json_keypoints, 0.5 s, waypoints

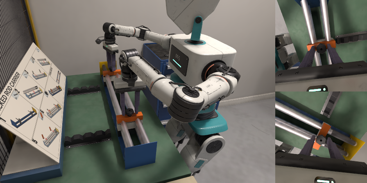R 440 -366 150, 0 -1 -100, 35 -94 0, 49. L 413 134 150, 0 0 -100, 100 3 0, 49. Base. Camera 544 814 670, -20 -83 -51, -97 23 2
{"right": {"points": [440.9, -365.7, 270.4, 428.4, -334.2, 150.3, 452.6, -398.5, 150.6]}, "left": {"points": [413.0, 134.2, 269.6, 447.5, 135.0, 149.6, 378.8, 132.9, 149.6]}, "base": [0.0, 0.0, 0.000]}

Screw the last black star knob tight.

{"right": {"points": [441.0, -366.3, 271.5, 406.4, -362.3, 151.6, 474.6, -370.5, 151.3]}, "left": {"points": [412.7, 133.7, 270.4, 428.2, 164.7, 150.5, 398.0, 103.1, 150.3]}}
